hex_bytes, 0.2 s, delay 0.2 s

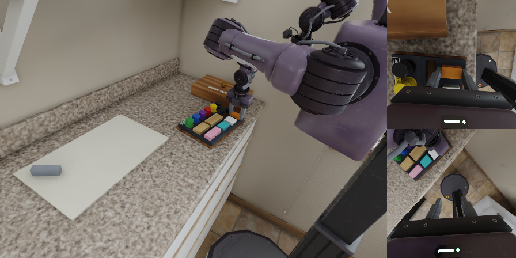R 364 286 724, 0 100 0, 95 0 31, 48. L 277 537 895, 11 98 14, 79 0 -61, 49. Base. Camera 577, 8 59 81, 99 -13 0

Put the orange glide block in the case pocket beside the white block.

8008008008008008009017FB7FB7FF8008008006B5800800800
